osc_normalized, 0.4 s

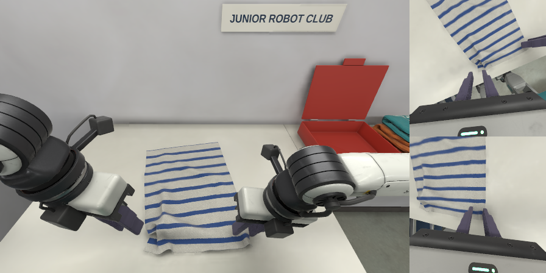R 334 -94 812, 14 20 -97, 1 -98 -20, 30. L 311 151 888, 10 -16 -98, -24 -96 14, 28. Base. Head 0 40. Camera 155 0 1248, 76 0 -64, 0 -100 0

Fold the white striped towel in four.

[-0.018, -0.027, 0.096, -0.013, 0.076, -0.226, 0.54, -0.005, -0.026, -0.036, 0.122, 0.000, -0.361, 0.57, 0.000, 0.000, 0.000, 0.000, 0.000]
